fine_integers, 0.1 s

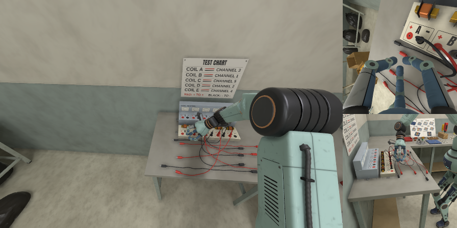R 531 125 101, 11 59 -80, -14 -79 -60, 15, tips 0 -15 146, 13 8 147, -13 8 147. Base. Camera 56 215 691, 75 5 -66, 6 -100 0
53117,12537,10149,-24869,2209,-827,1457,0,-1531,14630,1308,761,14661,-1323,792,14666,0,0,0

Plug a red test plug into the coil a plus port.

52746,12809,6945,-23895,2461,-954,1388,0,-1439,14615,1303,826,14665,-1275,792,14617,-4,-2,0
